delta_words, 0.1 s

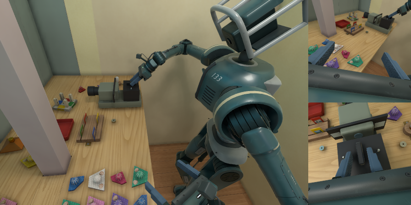R -94 477 832, -70 71 -9, -13 -1 99, 34. L 64 423 234, -62 26 74, 78 9 62, 110. Base. Camera 1547, 4 60 80, 100 -7 0

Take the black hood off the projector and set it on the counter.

R left 5 down 5 near 1 tipaway 0 L right 0
